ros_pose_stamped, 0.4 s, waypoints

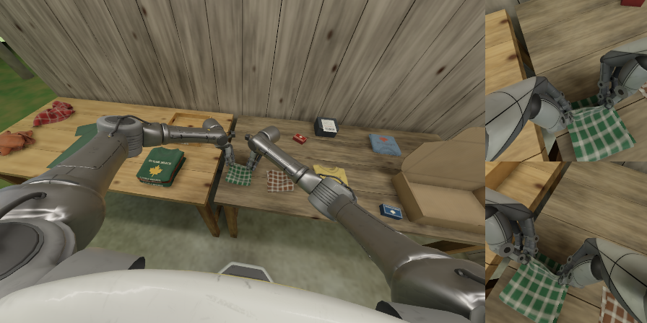R 644 56 33, -54 31 -78, 82 0 -57, 0, tips 17 44 136, 27 54 136, 7 55 137, -11 51 132. L 650 151 37, -54 -30 -79, -83 1 56, 0, tips 18 -45 133, 24 -58 135, 6 -56 135, -11 -53 131. Base. Head 9 52. Camera 132 13 732, 61 9 -79, 15 -99 0
right_pose: {position: {x: 0.6437, y: 0.0557, z: 0.0329}, orientation: {x: -0.701, y: -0.633, z: 0.100, w: 0.313}}
right_gripper: {position: 0.0000}
right_thumb: {thumb_x: 0.0173, thumb_y: 0.0440, thumb_z: 0.1359}
right_index: {index_x: 0.0270, index_y: 0.0541, index_z: 0.1357}
right_middle: {middle_x: 0.0069, middle_y: 0.0554, middle_z: 0.1373}
right_ring: {ring_x: -0.0110, ring_y: 0.0512, ring_z: 0.1316}
left_pose: {position: {x: 0.6497, y: 0.1507, z: 0.0366}, orientation: {x: 0.697, y: -0.639, z: -0.101, w: 0.311}}
left_gripper: {position: 0.0000}
left_thumb: {thumb_x: 0.0177, thumb_y: -0.0450, thumb_z: 0.1328}
left_index: {index_x: 0.0245, index_y: -0.0576, index_z: 0.1350}
left_middle: {middle_x: 0.0060, middle_y: -0.0561, middle_z: 0.1345}
left_ring: {ring_x: -0.0110, ring_y: -0.0528, ring_z: 0.1315}
base: {forward: 0.0000, left: 0.0000, turn_left: 0.000}
head: {pan: 0.150, tilt: 0.900}

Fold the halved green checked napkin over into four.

right_pose: {position: {x: 0.6465, y: 0.0561, z: 0.0296}, orientation: {x: -0.702, y: -0.630, z: 0.104, w: 0.316}}
right_thumb: {thumb_x: 0.0202, thumb_y: 0.0685, thumb_z: 0.1269}
right_index: {index_x: 0.0221, index_y: 0.0411, index_z: 0.1306}
right_middle: {middle_x: 0.0060, middle_y: 0.0461, middle_z: 0.1326}
left_pose: {position: {x: 0.6519, y: 0.1512, z: 0.0343}, orientation: {x: 0.697, y: -0.637, z: -0.104, w: 0.312}}
left_thumb: {thumb_x: 0.0187, thumb_y: -0.0587, thumb_z: 0.1270}
left_index: {index_x: 0.0227, index_y: -0.0484, index_z: 0.1314}
left_middle: {middle_x: 0.0058, middle_y: -0.0528, middle_z: 0.1330}
left_ring: {ring_x: -0.0110, ring_y: -0.0532, ring_z: 0.1315}
base: {forward: -0.0001, left: 0.0000, turn_left: 0.000}
